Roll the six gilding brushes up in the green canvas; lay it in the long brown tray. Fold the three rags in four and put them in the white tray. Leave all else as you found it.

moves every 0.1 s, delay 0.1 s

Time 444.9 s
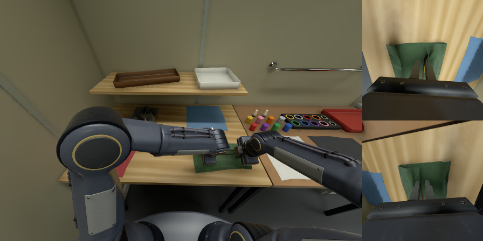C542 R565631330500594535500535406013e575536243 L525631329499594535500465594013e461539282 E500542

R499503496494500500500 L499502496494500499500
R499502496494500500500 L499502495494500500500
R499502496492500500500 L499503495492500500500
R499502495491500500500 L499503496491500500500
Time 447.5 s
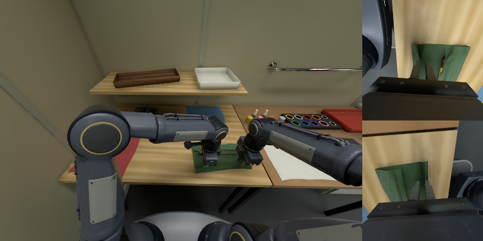C542 R565629318500600500500500400013e576536248 L524629317500600500500500600013e457542289 E500542

R499504495 L500502491
R499505496 L499503492
R499506497 L499504493
R499506498 L499506495
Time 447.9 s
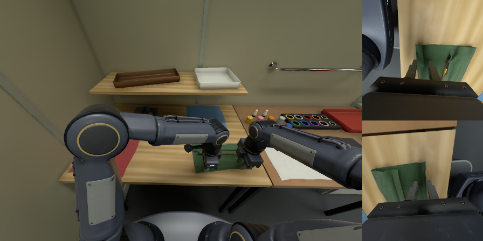C542 R565631316500600500500500400024e576536248 L524631314500600500500500600028e457541288 E500542

R500505499 L499507496
R500504499 L500506498
R499504499 L500505499
R499503499 L499504499
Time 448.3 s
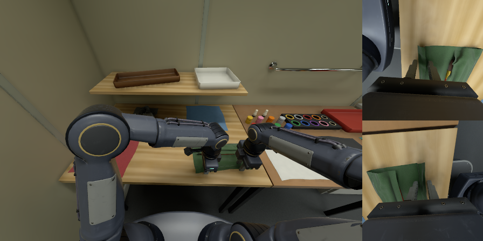C542 R565634316500600500500500400024e576536249 L525633313500600500500500600028e458541288 E500542

R499502499 L499503499
hold
hold
L499500499
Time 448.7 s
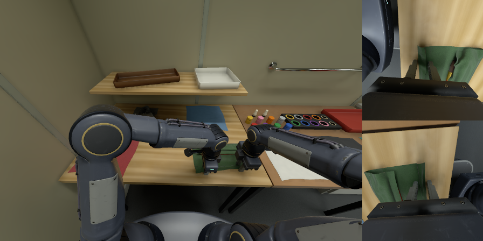C542 R565635316500600500500500400024e576536250 L525635313500600500500500600028e459542289 E500542

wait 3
R500500499500500500497 L499499500500500500497
hold
hold
R499499499
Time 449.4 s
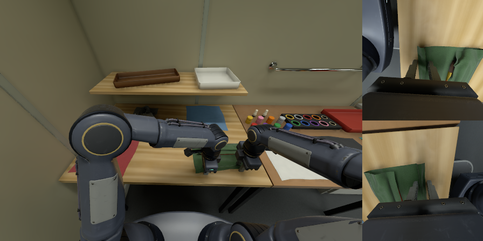C542 R565635316500600500500500400021e576536250 L524635313500600500500500600025e459542289 E500542

R499499499500500499497 L500500499500500500497
hold
R499499499500500500497 L499499499500500500497
hold
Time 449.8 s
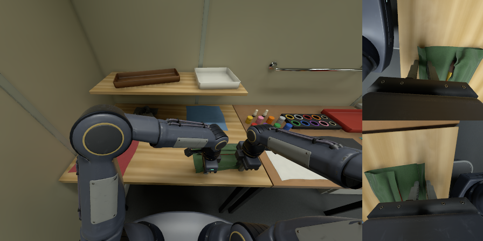C542 R565635316500600500500500400015e576536250 L525635313500600499500501600019e459542289 E500542

R500499500500500500497 L499499499500500500497
hold
R499500499500500500497 L500500499501500500497
hold
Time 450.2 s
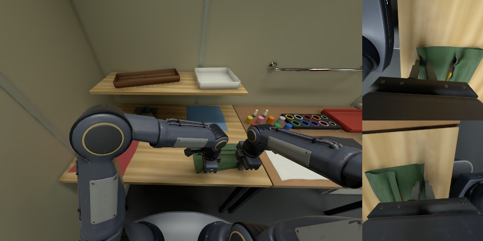C542 R565635316500600500500500400008e576536250 L525635313499600500500500600013e459542289 E500542

R499499499500500500497 L499499499500500500497
hold
R499499499500500500497 L499500500500500499497
hold
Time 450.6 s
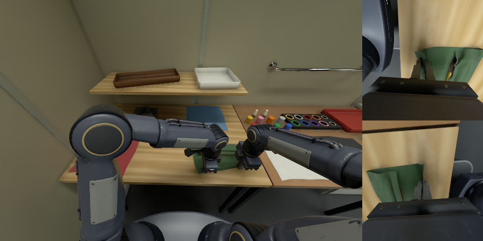C542 R565635316500600500500500400002e576536250 L525635313500600500500500600006e459542289 E500542

L499499499500500500497
R500500500500500500507
hold
hold
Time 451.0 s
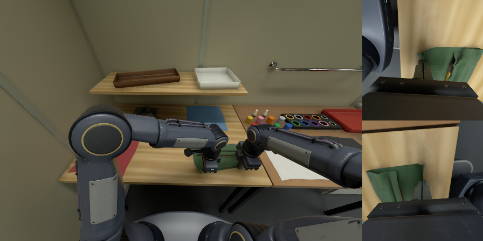C542 R565635316500600500500500400002e576536250 L525635313500600500500500600002e459542289 E500542

R499499499
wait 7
R500498499500500500506 L499498499
R500497500 L499496500
R499495501 L499494501
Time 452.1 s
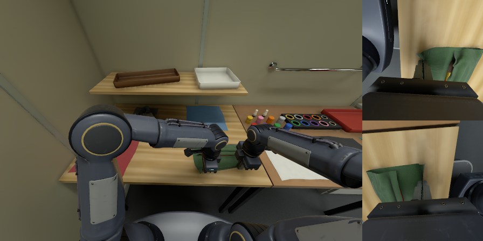C542 R565635316500600500500500400002e576536250 L524634313500600500500500600002e459542289 E500542

R499493502 L499492502
R499492502 L499490502
R500491502 L500489503
R500490503 L499487504499500500500
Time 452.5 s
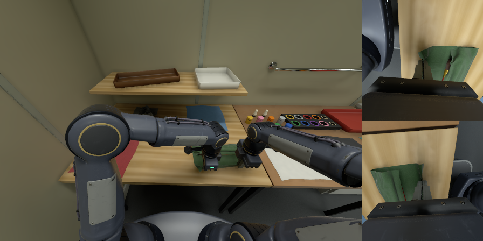C542 R565632317500600499500499400002e576536249 L524631314500600500500500600002e457541288 E500542

R499489504499500499500 L499487505498500500500
R499489505498500499500 L499487506497500500500
R499489505497500500500 L499487507
R499489505 L499488507498500500500
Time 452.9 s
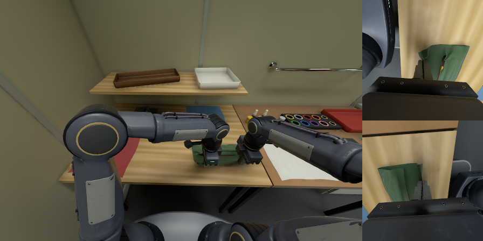C542 R565628319500600498500498400002e576536250 L524626317500600497500503600002e457541289 E500542

R499490505498500500500 L499489508498500500500
R499492506497500500500 L499491509497500500500
R499493507497500500500 L500491510496500500500
R500493509497500500500 L500492512496500500500
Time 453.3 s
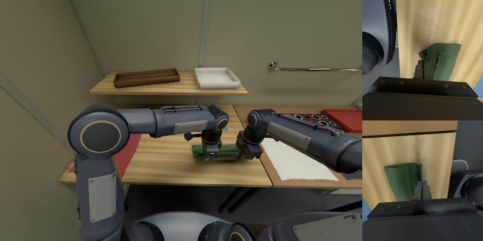C542 R565624322500600493500493400002e575536255 L524621321500600492500508600002e457543292 E500542

R500493509496500500500 L499493512496500500500
R499494510496500500500 L499493513496500500500
R499495510496500499500 L499494513496500500500
R499496510497500499500 L499496512497500500500
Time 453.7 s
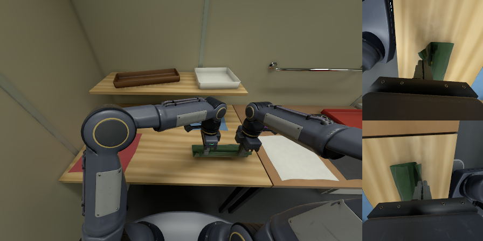C542 R565621326500599488500488401002e575537261 L525618327500599486500514599002e459546296 E500542

R499496510497500500500 L499497512497500500500
R499497509496500500500 L499499512496500500500
R500499509496500500500 L499501512496500500500
R499500509496500500500 L499502511496500500500
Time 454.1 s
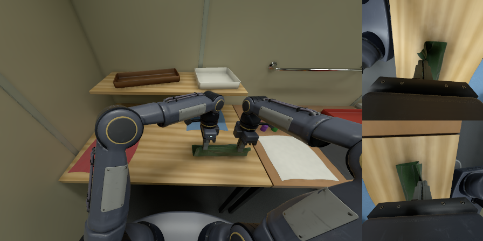C542 R565620330500599483500483401002e575537267 L524617331500598481500519598002e460549299 E500542

R499501509496500500500 L499502510496500500500
R499502509496500500500 L499503510495500500500
R500502508496500500500 L499504509496500500500
R500502507496500500500 L500504509497500500500
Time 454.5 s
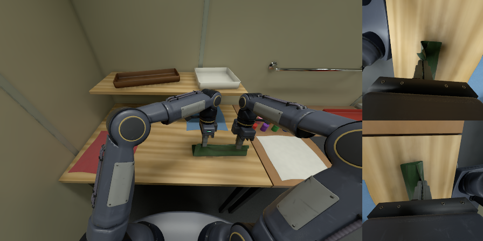C542 R565621335500597476500476403002e574540276 L524619337499597474500526597002e463554305 E500542

R499502506496500500500 L500503507497500500500
R499503506497500500500 L499505507497500500500
R499503505497500499500 L499506506497500499500
R499504505497500499500 L499506506498499499500
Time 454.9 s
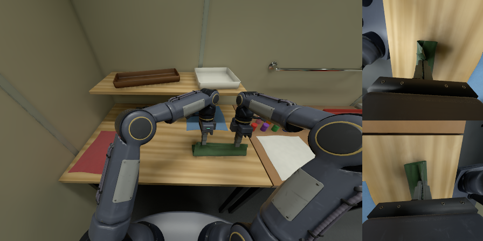C542 R565622338500596471500471404002e573542282 L524621340499595469500531595002e465558308 E500542

R499505505497500500500 L499505505498499500500
R500504504498500500500 L499506504498500500500
R500504503498500500500 L499506503497501500500
R499503502497500500500 L499504503
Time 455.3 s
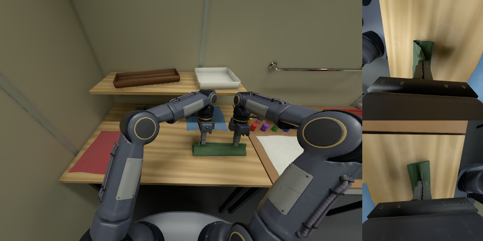C542 R565625340500594467500467406002e573544286 L525624343500594466500534594002e467562311 E500542

R499503502497500500500 L500505502498500500500
R499502502498500500500 L499503501
R499501501 L499503500498500500500
R499501500499500500500
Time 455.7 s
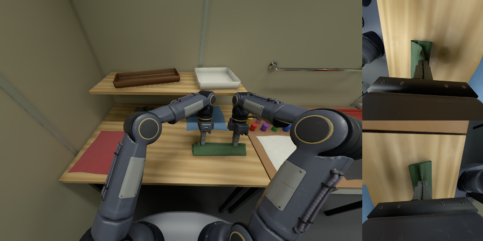C542 R565626341500593464500464407002e572545289 L525626344500593464500536593002e467563312 E500542

L499501500
hold
hold
hold
R499499499500500500511 L499499499500500500511
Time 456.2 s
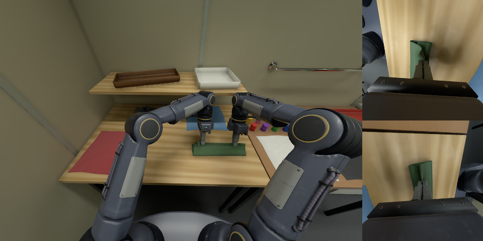C542 R565626342500593463500463407002e572546290 L524626344500593462500538593002e468564312 E500542

hold
hold
hold
hold
hold
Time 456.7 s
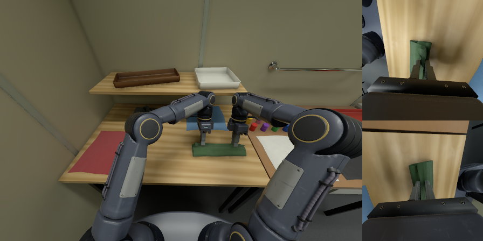C542 R565626342500593463500463407013e572546290 L524626344500593462500538593013e468564312 E500542

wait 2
R499499500
R499499501 L499500500
R499500501 L499501501501500500500
R499500502 L499501502
R500500503501500500500 L500501502501500500500
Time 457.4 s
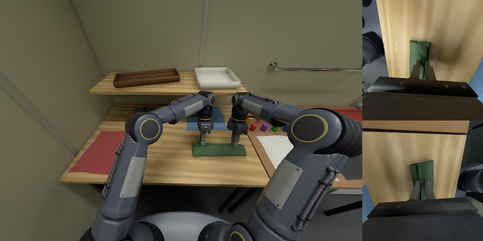C542 R565627342500593463500463407013e572546290 L524627344500593463500537593013e468564313 E500542

R500500504 L499501502
R499500504 L499501502502500500500
R499501503501500499500 L499502503
R499501503 L500502502502500500500
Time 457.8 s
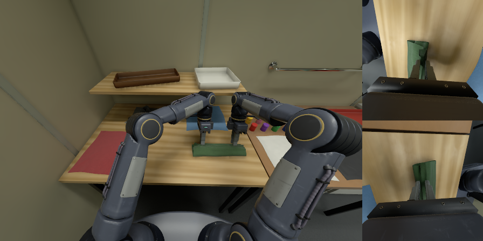C542 R565627344500593463500463407013e572547292 L524628346500594465500535594013e468565313 E500542

R499501503502500500500 L499502502503500500500
R499501504 L499501502503500500500
R499501503502500500500 L499501502503500500500
R499501503 L499502502503500499500
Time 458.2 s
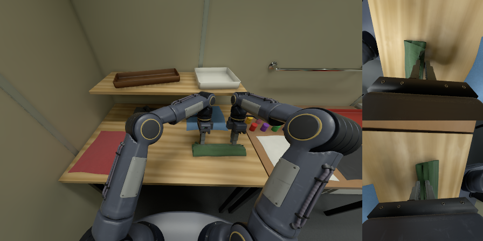C542 R565628346500594465500465406013e572547292 L525629347499595468500532595013e468564312 E500542

R499501503502500500500 L499502502503500499500
R499502503502500500500 L499502502503500500500
R500503502503500500500 L500502501503500500500
R500503502503500500500 L500502501503500500500
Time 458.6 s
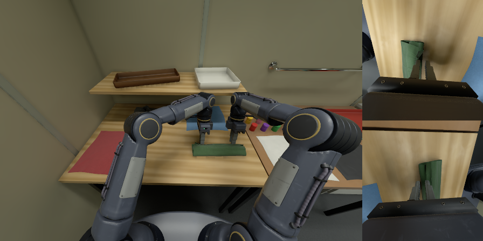C542 R565629348500595468500468405013e572547292 L525630348500596472500528596013e467563312 E500542

R499502502503500500500 L499502502503500500500
R499502502503500500500 L499503502503500500500
R499502502503500500500 L499503501503500500500
R500503502503500500500 L499502501504500500500
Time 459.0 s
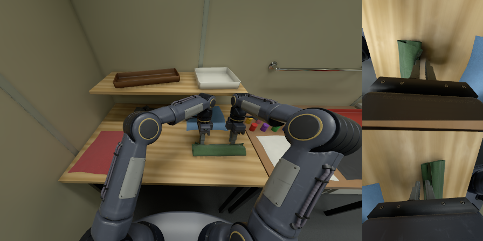C542 R565630349500596472500472404013e572547291 L525631349500597476500524597013e467562311 E500542

R500503502504500500500 L499502502504500500500
R499502502505500500500 L499502502505500500500
R499502502505500499500 L499503501505500500500
R499503502506500499500 L499502501505500500500
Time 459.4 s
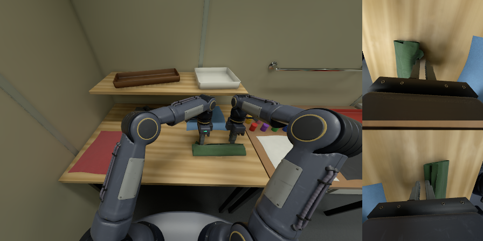C542 R565632350500598478500478402013e573546290 L524633350499598483500517598013e467560309 E500542

R499503502507500500500 L499501502505500500500
R499501503508500500500 L500500503506500499500
R499500504508500500500 L500499505507500499500
R499499505507500500500 L499498505506500500500
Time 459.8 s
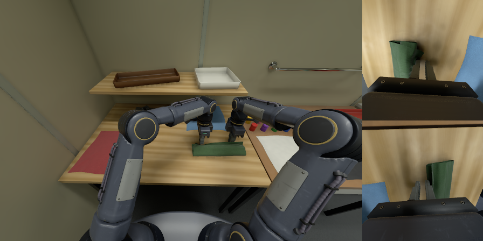C542 R565633352500599488500488401013e573544286 L525633352500600491500509600013e466558308 E500542

R500498504506500500500 L498497503504500500500
R500495503505500500500 L499495502503500500500
R499492502504500500500 L499493502503500500500
R499491502503500500500 L500492501503500500500
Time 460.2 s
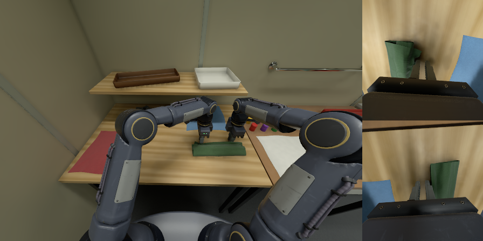C542 R565632354500600497500497400013e574543283 L524632354500600497500503600013e466556306 E500542

R499491501502500500500 L499492500
R499492500502500500500 L499493500502500500500
R499494499 L499495500
R499496499 L500497499
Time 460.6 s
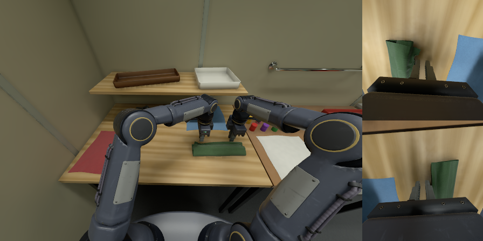C542 R565629354500600500500500400013e574542281 L524629354500600500500500600013e465555305 E500542

L499498499
hold
L499499499
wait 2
R500497499 L499497499
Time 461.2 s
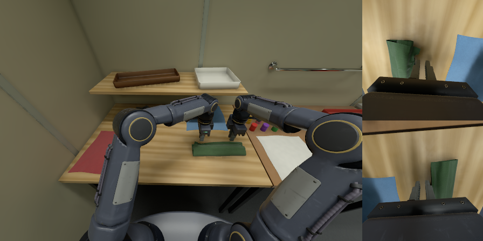C542 R565629354500600500500500400013e574542281 L525629354500600500500500600013e465555305 E500542

R499494499 L499494499
R499492498 L500492498
R498491497 L501491497
R498491496 L501491496
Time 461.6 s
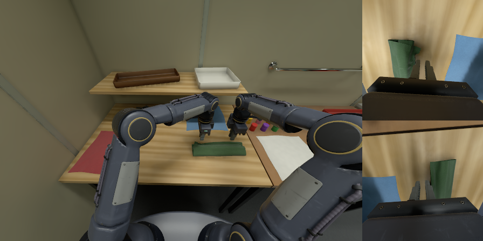C542 R565626354500600500500500400013e574542280 L525626354500600500500500600013e465554304 E500542

R498493496 L500494496
L500497498
hold
hold
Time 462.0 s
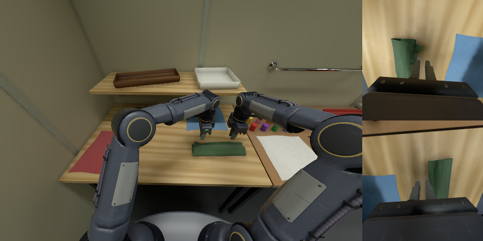C542 R565624353500600500500500400013e574541279 L525624353500600500500500600013e465554304 E500542

hold
R498496493500500500540 L501497492500500500540
R497493486500500500540 L503494486500500500540
R496493481500500500540 L505493482500500500540
R495495480500500500540 L505495481500500500540
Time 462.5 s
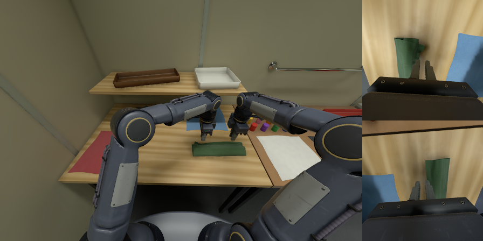C542 R564623349500600500500500400013e574539274 L526623349500600500500500600013e465552301 E500542

R495498481500500500540 L505498481500500500540
R496500483500500500540 L505499483500500500540
R496502483500500500534 L505501484500500500531
R496503484 L505504484
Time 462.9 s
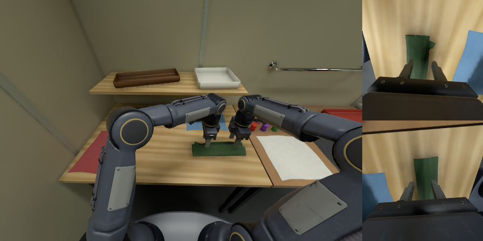C542 R563623342500600500500500400060e574538268 L529623342499600500500500600063e465550299 E500542

R496504487 L504504486
R497504491 L502504490
R498505495 L500505494
R499506497 L500506496
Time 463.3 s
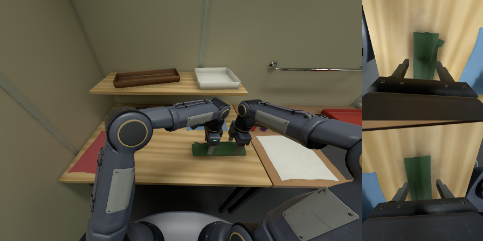C542 R561625337500600500500500400072e575537265 L530625337499600500500500600072e466549297 E500542

R500507497 L499506498
R500507498 L499506498
R499506499 L499506499
R499505499 L499506499
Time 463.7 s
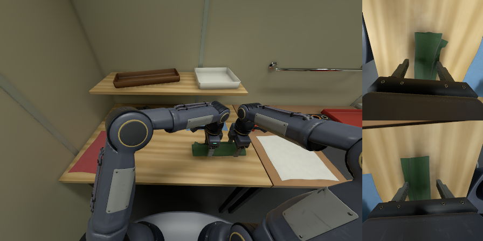C542 R562628337500600500500500400072e575537266 L531628336500600500500500600072e466549298 E500542

R499504500 L499505500
R499504501 L499504500
R500504501 L499504501
R500504500 L499504501
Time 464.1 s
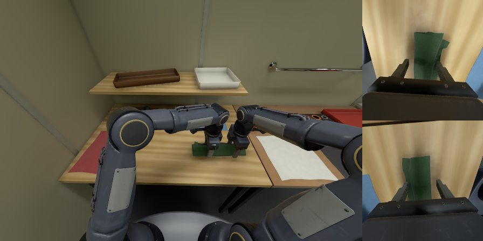C542 R561630337500600500500500400072e575538268 L531630337500600500500500600072e466550298 E500542

R499503500 L499504501
R499503501 L499504501
R499503501 L499503501
R499503501 L499503500
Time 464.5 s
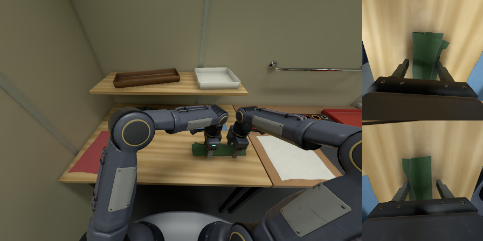C542 R561632338500600500500500400072e575538269 L530632338499600500500500600072e466550299 E500542

R499503500 L500503500
R500503500 L500503500
R500503500 L499503501
R499502500 L499502500
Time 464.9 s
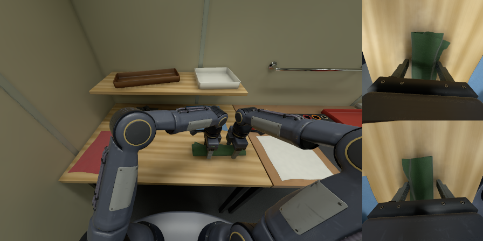C542 R562634338500600500500500400072e575538270 L531634338500600500500500600072e467551300 E500542

R499502500 L499502500
hold
R499501499 L499501499
hold
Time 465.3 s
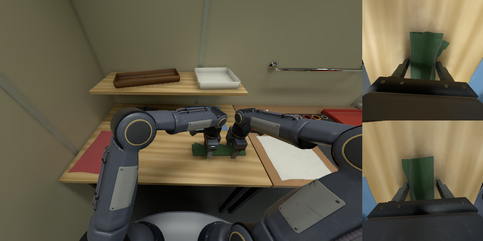C542 R562635338500600500500500400072e575539271 L530635338500600500500500600072e467551300 E500542

hold
hold
R499499500500500500497 L499500500500500500497
hold
hold
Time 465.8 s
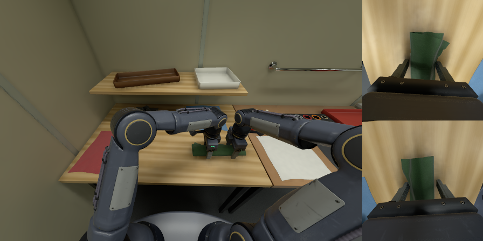C542 R561635338500600500500500400071e575539271 L530635338499600500500500600071e467551300 E500542

R500499499500500500497 L499500499500500499497
hold
R499499499500500499497 L500499499500500500497
hold
